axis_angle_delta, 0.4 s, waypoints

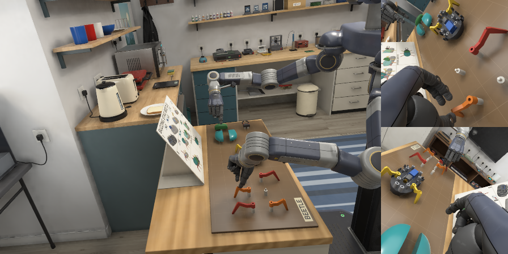R 598 -201 941, 0 25 -97, 0 97 25, 62, tips 15 -6 124, 15 99 125, 6 44 74, -10 40 66, -22 39 59. L 561 252 899, 25 0 -97, 0 100 0, 19, tips 15 -30 124, 23 -64 126, 6 -63 126, -10 -40 66, -21 -39 60. Base. Camera 643 1006 1480, 8 -90 -42, -99 -4 -12

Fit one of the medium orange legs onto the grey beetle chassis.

right position: 0.0 0.0 0.0; rotation: 1.00 -0.01 0.08 0.1; gripper: 6.2; thumb: 0.0 0.0 0.0; index: 0.0 0.0 0.0; middle: 0.0 0.0 0.0; ring: 0.0 0.0 0.0; little: 0.0 0.0 -0.1
left position: 0.0 0.0 -2.9; gripper: 1.9; thumb: 0.0 0.0 0.0; index: 0.0 -0.1 0.0; ring: 0.0 0.0 0.0; little: 0.0 0.0 -0.1
